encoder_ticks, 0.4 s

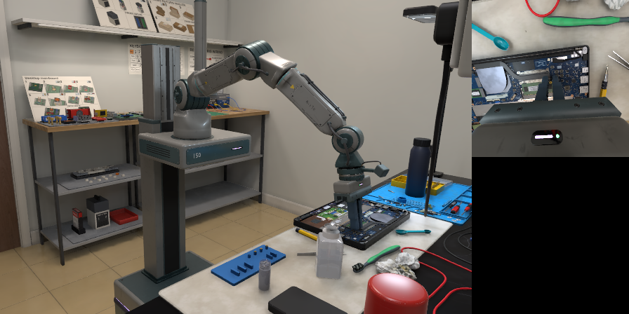R joints 10 66 20 68 -29 39 -161, 750 4 30, 21 0 -98, -3 -100 -1, 8. Torso joints 528. Base. Camera 1150 -848 409, -69 69 -23, 70 71 2
2167,2803,2277,2818,1722,2486,215,8,528,0,0,2048

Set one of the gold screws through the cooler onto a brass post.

2167,2803,2277,2818,1723,2486,215,5,528,0,0,2048
